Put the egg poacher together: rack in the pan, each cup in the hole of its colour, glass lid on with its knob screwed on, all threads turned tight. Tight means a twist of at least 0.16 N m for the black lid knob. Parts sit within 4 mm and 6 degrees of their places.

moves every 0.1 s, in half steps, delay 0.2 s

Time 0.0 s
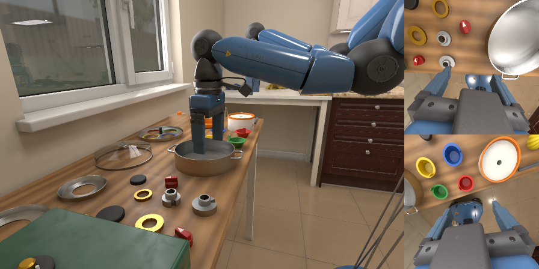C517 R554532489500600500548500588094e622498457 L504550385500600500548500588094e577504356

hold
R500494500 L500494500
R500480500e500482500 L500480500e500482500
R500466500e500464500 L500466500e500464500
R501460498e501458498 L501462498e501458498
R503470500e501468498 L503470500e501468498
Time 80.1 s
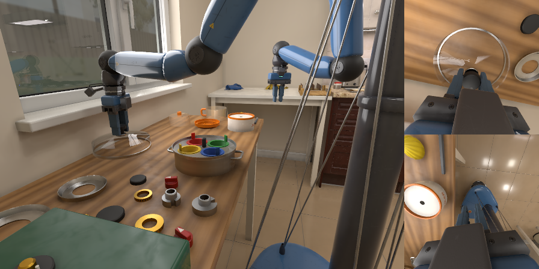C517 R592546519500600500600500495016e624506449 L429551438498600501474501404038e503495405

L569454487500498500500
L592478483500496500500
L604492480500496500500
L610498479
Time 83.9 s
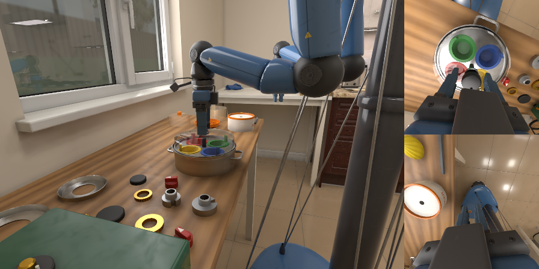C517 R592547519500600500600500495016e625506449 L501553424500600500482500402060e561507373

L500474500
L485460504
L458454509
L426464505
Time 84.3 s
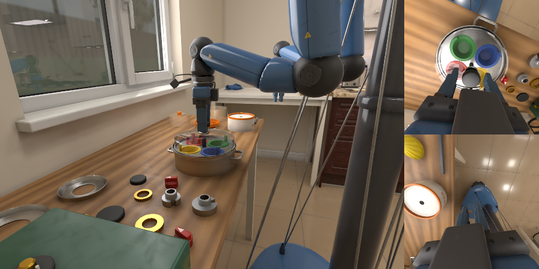C517 R592547519500600500600500495016e625506449 L500548424500600500482500402060e559507374

L398482494
L385496485
L386500476
L406500476
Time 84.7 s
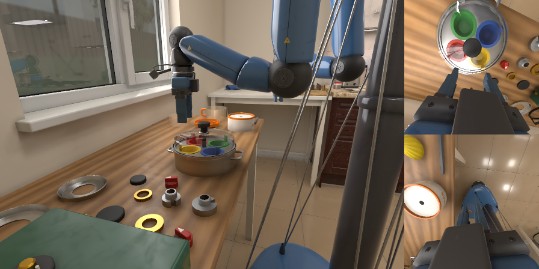C517 R592547519500600500600500495016e625506449 L480543424500600500482500402060e545509385

L439498482
L467498491
hold
L500500500
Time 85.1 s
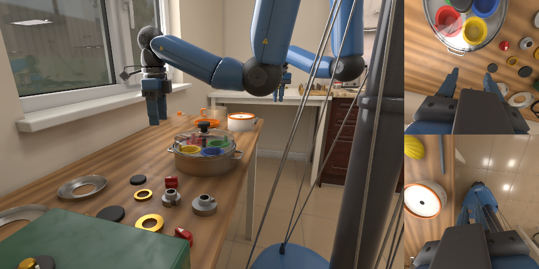C517 R592547519500600500600500495016e625506449 L465543420500600500482500402060e535508390

hold
hold
hold
hold
hold
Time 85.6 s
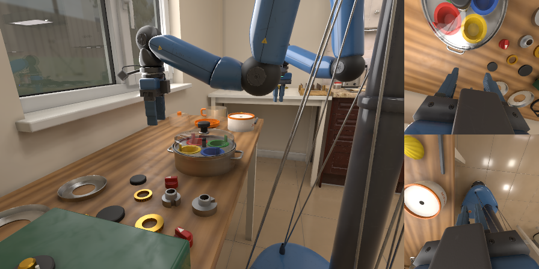C517 R592547519500600500600500495016e625506449 L465543420500600500482500402060e535508390

hold
hold
hold
hold
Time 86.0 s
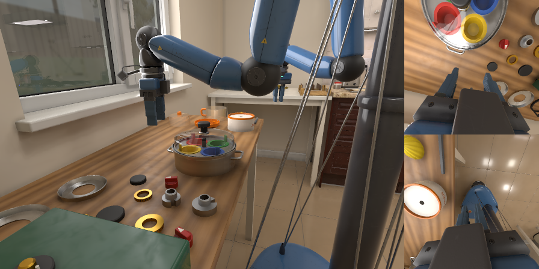C517 R592547519500600500600500495016e625506449 L465543420500600500482500402060e535508390

hold
hold
hold
hold
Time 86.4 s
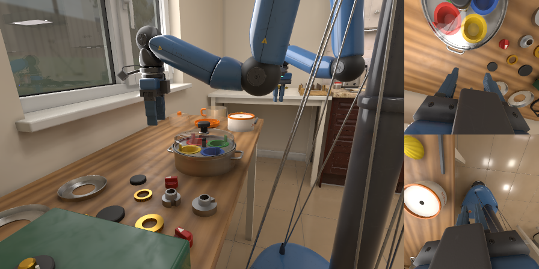C517 R592547519500600500600500495016e625506449 L465543420500600500482500402060e535508390

done
